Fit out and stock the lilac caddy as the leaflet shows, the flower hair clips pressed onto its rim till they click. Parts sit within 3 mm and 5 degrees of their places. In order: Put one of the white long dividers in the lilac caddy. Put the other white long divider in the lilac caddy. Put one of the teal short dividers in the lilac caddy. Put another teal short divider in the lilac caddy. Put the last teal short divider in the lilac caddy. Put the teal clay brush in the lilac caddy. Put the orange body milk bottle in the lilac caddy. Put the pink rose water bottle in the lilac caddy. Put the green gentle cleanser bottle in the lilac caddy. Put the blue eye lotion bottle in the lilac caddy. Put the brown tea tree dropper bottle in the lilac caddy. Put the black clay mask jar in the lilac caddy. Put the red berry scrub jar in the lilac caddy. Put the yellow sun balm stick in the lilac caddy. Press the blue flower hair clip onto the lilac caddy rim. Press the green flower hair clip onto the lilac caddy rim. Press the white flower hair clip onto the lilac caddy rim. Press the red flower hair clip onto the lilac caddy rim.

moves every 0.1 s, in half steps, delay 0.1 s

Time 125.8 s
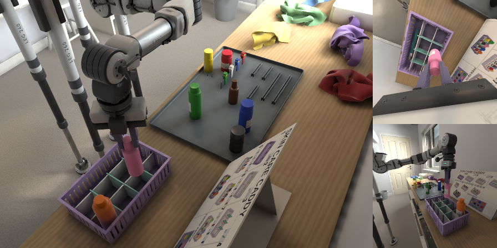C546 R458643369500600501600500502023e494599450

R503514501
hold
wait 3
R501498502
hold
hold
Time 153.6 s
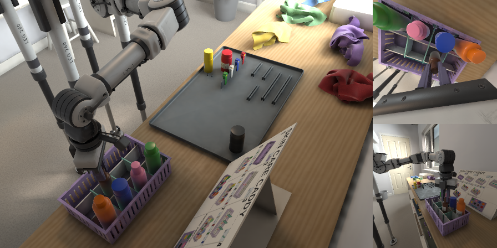C546 R437665364499600500498500400017e484597441

R500544500
R500532500
R500516500
R500506500
hold
hold
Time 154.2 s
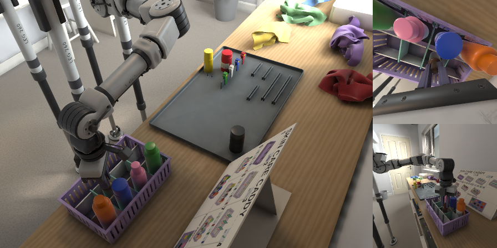C546 R437672364500600500498500400017e484600440

R500506500500500500540
R500506500500500500540
R500506500500500500540
R500504500500500500540
hold
hold
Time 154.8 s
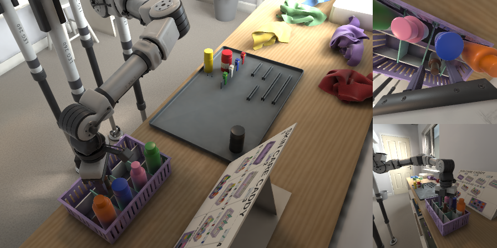C546 R437673364500600500498500400057e484600440

hold
hold
R500484500
R500460500
R508432502
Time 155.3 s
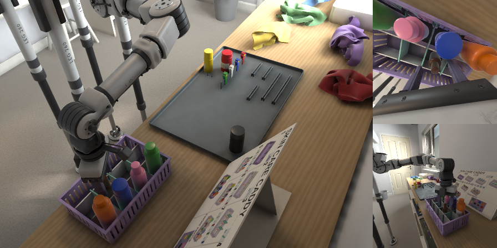C546 R437669364500600500498500400062e484599441

R523412508
R546416518500506500500
R579440533500514500500
R606472545500518500500e567492566
R620494549500522500500
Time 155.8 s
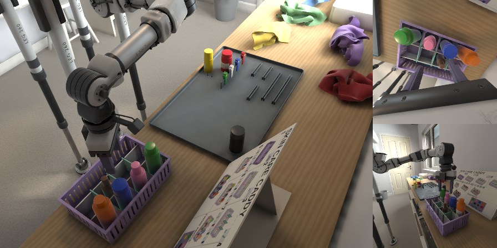C546 R452652371500600499490499400062e494590451

R623508552502524499500
R624510554502526499500
R624510554503526501500
R625510551500526500500
R625510551500524500500
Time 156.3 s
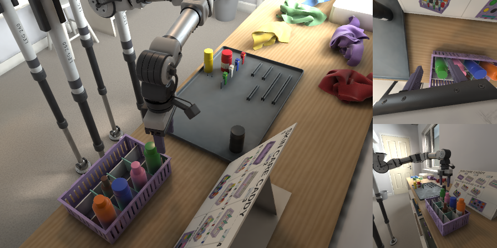C546 R485654385500600500468500405062e509593472

R625510551500524500500
R625512551502526499500
R623514552502526499500
R618520550502522499500
R611528547500516500500
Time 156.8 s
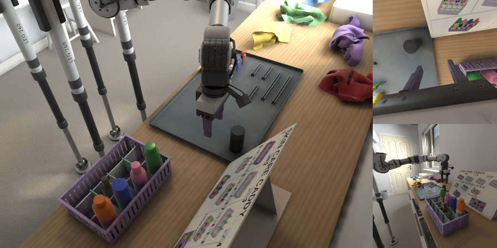C546 R516658398499600500448500415062e516597488

R590536536500510500500
R555542523
R524536510499502498500
R506518503
hold
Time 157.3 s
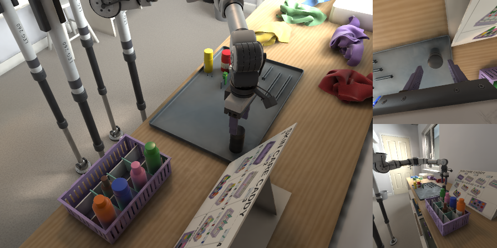C546 R530666404500600500444500417062e518602493

hold
hold
R499516498
R500530496
R501540497
R499536498
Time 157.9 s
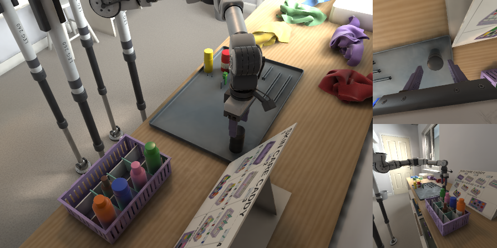C546 R530670404500600500444500417062e518604493

R498522501
hold
R500500500
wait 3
R500500500500500500460
R500500500500500500460
R500500500500500500460
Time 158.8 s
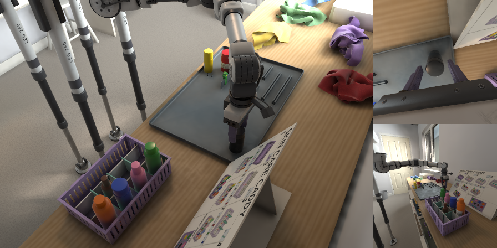C546 R529674404500600500444500417062e518605493

hold
R500500500500500500460
R500500500500500500460
R500500500500500500490
R500500500500500500490
R500492500500500500490
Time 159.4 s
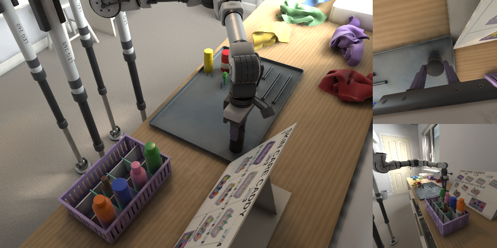C546 R529674404500600500444500417041e518605493

R500480500
R496452497
R486422496
R465400489500494500500
R438396481502486499500
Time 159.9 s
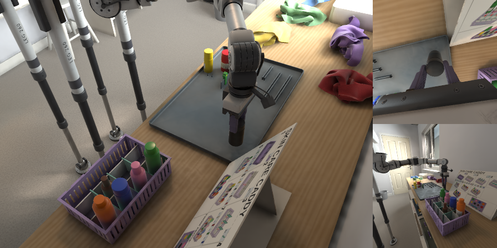C546 R526660403500600500445500416041e517598492

R410406471502480499500
R391422466500476500500e479458466
R383440463498474501500
R378452463501474502500
R373460462501474502500
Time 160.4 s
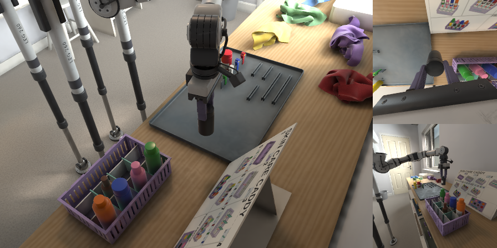C546 R499640394500600500464500407041e511586483

R369464459500472500500
R369470459498472501500e464490433
R369476459498474501500e464506429
R373494462501474502500e458506427
R374514461500474500500e451500426
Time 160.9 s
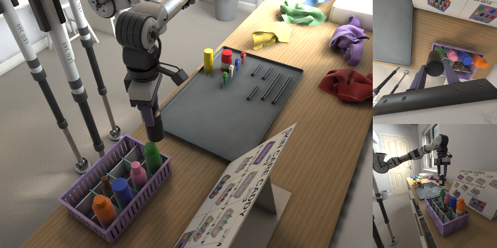C546 R465634383500600500487500401041e501583465

R391544466500478500500
R419576476498484501500
R452586487
R479576495
R493550499
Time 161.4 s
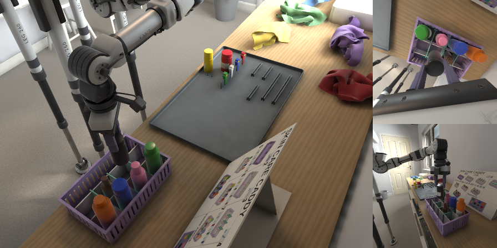C546 R446651377500600500499500400041e495589453

R500524500500498500500
hold
hold
hold
R500522500
R501546497
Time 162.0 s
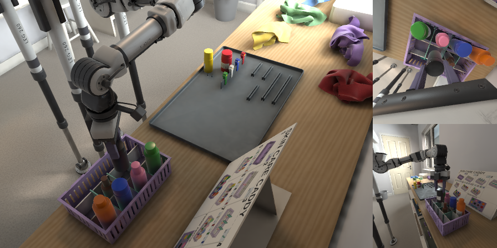C546 R446654377500600500500500400041e495591453

R501558497
R500554500
R499552503
R500550500
R500542500
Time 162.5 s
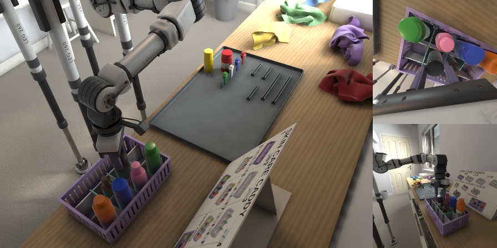C546 R447668377500600500500500400041e496598451

R500530500
R500516500
hold
R500502500
hold
R500502500500500500519
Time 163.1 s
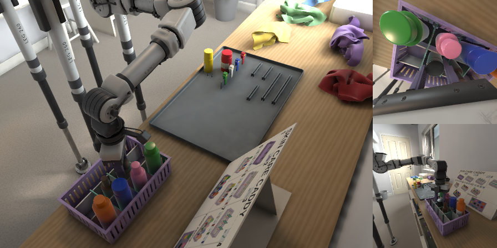C546 R447674377500600500500500400041e496600451

hold
hold
hold
R500496500
R500480500
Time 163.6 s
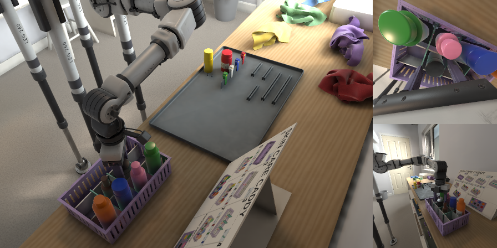C546 R447674377500600500500500400060e496600451

R501462502
R510440515
R525430534
R546440564
R562462589
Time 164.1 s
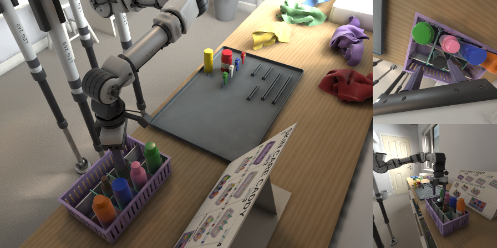C546 R451660384500600499500499400060e501592459

R570484605500502500500e562486607
R572496609
R574502608503502501500
R574502608503502501500
R574502608
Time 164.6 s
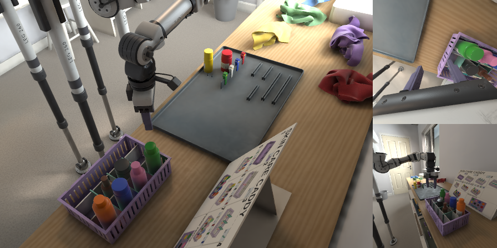C546 R470658412500600500499500400060e514589490

R575502610500504500500e523506635
R575500610
R575500610
R574502608503502501500
R574502608
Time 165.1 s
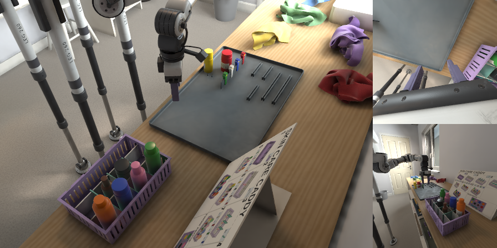C546 R489658440500600499496499400060e516590526

R574502608502502499500e469516632
R574500608502502499500e461520630
R572500609
R574500608500502500500
R574502608
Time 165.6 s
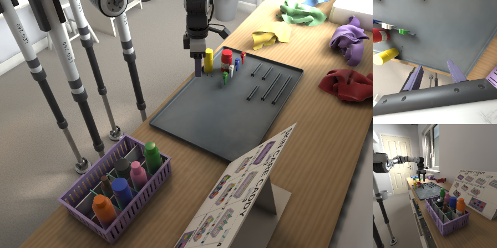C546 R508658469500600500494500400060e505594559

R576502607502502499500
R573504606502502499500
R573508606502502499500
R568516602e448522555
R562524589e459528542
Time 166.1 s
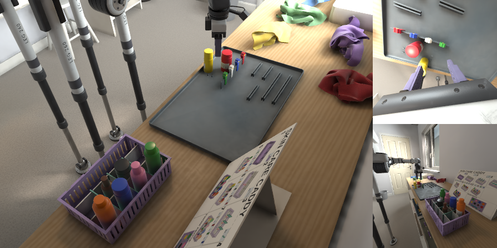C546 R526660496500600500493500400060e489599578

R542534561
R524538532
R508526511
R502510504
R500500500
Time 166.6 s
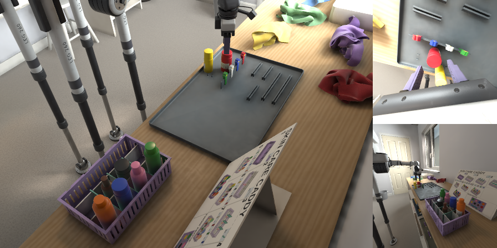C546 R532667505500600500493500400060e485603582

hold
R502502499
R504516500
R505530502498500501500
R505536502
R503532501
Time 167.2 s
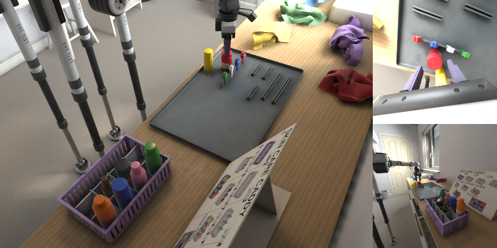C546 R533671506500600500493500400060e486606582

R500520500
hold
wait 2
R500500500500500500460
R500500500500500500460
R500500500500500500460
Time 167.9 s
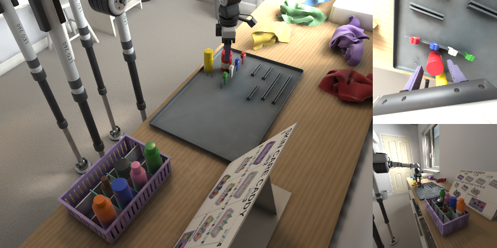C546 R533674506500600500493500400060e486607582

hold
R500500500500500500460
R500500500500500500460
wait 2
R500492500
R500480500
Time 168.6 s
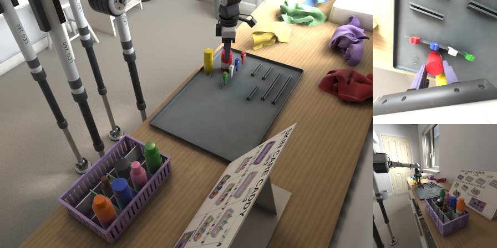C546 R533674506500600500493500400039e486607582

R497454495
R491422487
R477404465500506500500
R457406437501512502500
R439426412501518502500
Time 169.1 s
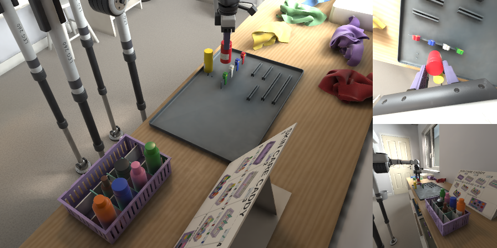C546 R530657501500600499490499400039e488597579

R429448397500524500500
R423468391500530500500e557478433
R422482388500534500500e565486418
R421492386498536501500
R421494386498536501500
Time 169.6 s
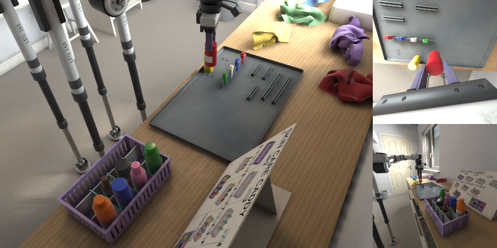C546 R511647473500600500466500406039e502590560

R421494386498534501500
R421496386500534500500
R422496385500536500500
R422496385498536501500
R422494385498534501500
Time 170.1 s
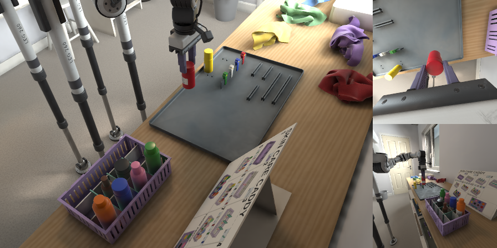C546 R491645443500600500438500422039e515585527

R421494386498534501500e508496355
R421494386500534500500e498502353
R422496385500534500500
R422496385497534499500
R422494385497536499500
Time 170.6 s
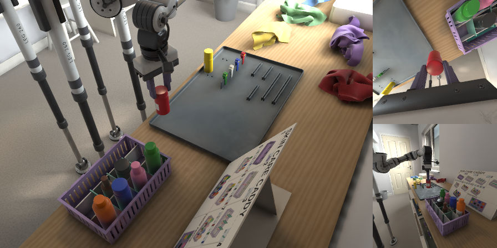C546 R471644413500600501417500444039e513585489

R422494385498536501500
R422494385498534501500
R424496384497534499500
R423496382497534499500
R423500382500534500500
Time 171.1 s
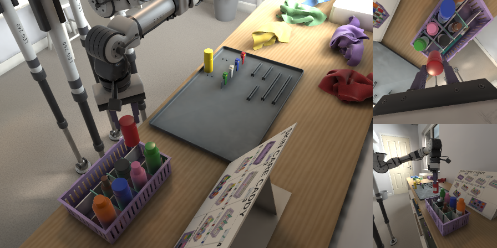C546 R450643383500600500404500473039e497587456

R424504384500530500500
R427514389497522499500
R432528396497514499500
R449540418497508499500
R472550452
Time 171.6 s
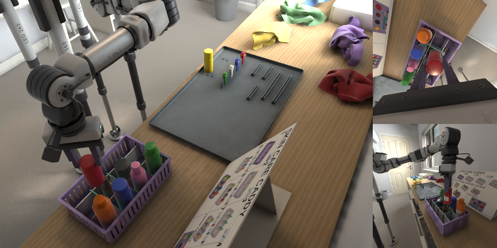C546 R431647355500600501400500493039e471594433

R491542480
R502524495
R504506498
hold
hold
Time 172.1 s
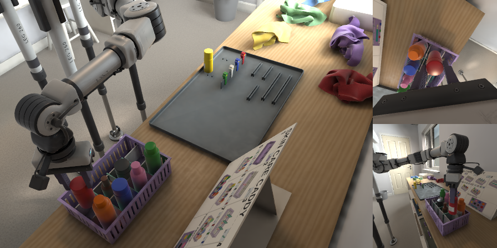C546 R428654351500600500400500494039e469597431

hold
R499522503
R497546504
R499558503
R501556502
R501554502
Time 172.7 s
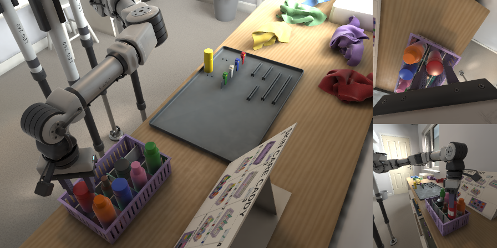C546 R428663351500600500400500494039e470602431

R500552500
R500544500
R500532500
R500516500500502500500
hold
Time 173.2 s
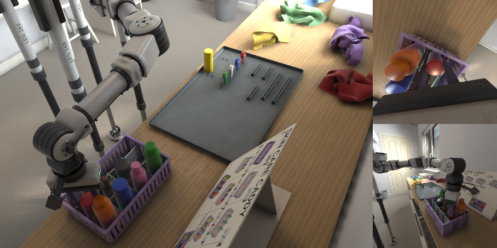C546 R428674352500600500400500494039e471607431

hold
R500502500500500500511
hold
hold
hold
R500498500
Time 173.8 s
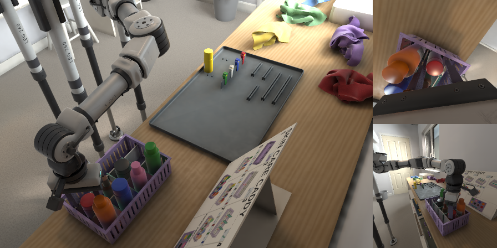C546 R428674351500600500400500494050e471607431

R500482500
R501462502
R507434512
R517416527500502500500
R537424560500508500500
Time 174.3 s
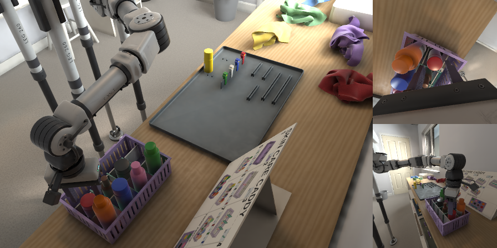C546 R429664353500600500400500495050e474601433

R553448590500514500500
R564474611502520499500e604482583
R569492620503526501500e602490593
R571502623503530501500e596492603
R571502623503530501500e589496611
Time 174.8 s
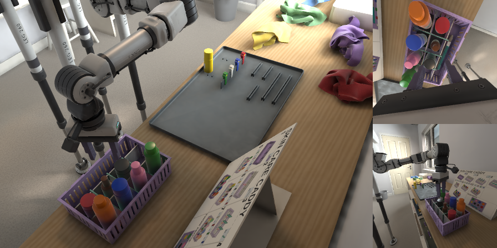C546 R444655378500600499401500511050e498594455

R568502622503530501500
R570502621503530501500
R570502621500532500500
R570502621500532500500
R571502623503532501500
